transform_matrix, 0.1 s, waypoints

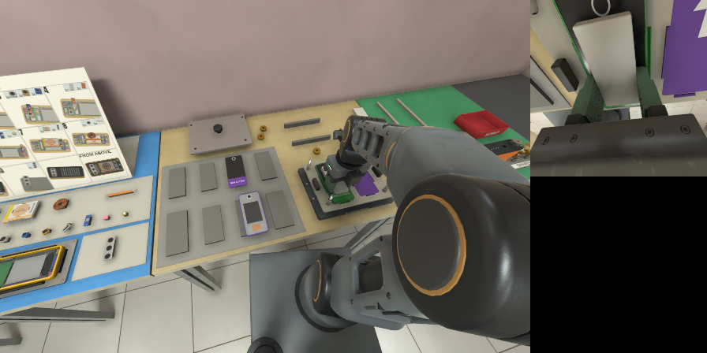R 324 -71 60, -1 0 -100, 17 -99 0, 42. Base. Head -4 54. Camera 12 161 548, 58 -4 -81, -7 -100 0
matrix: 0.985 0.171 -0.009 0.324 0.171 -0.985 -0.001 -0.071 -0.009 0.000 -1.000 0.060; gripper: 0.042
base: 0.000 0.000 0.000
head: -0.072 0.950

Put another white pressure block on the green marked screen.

matrix: 0.986 0.167 -0.001 0.324 0.167 -0.986 -0.001 -0.071 -0.001 0.001 -1.000 0.060; gripper: 0.074
